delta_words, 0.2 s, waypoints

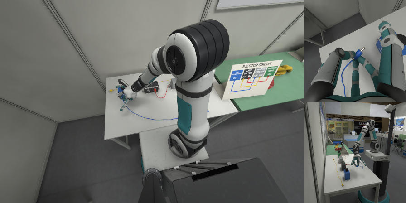R -218 633 406, -70 71 -3, 66 66 35, 9, tips 0 -12 145, 89 -29 145, 7 11 145, -6 10 145, -90 -29 145. Base. Camera 776, 0 86 51, 100 0 0

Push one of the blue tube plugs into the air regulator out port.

R right 20 down 40 away 30 tipnear 2 cw 14 tipleft 8 close 9t500524482i500499500m487480484r512482485l502501501 B500500500
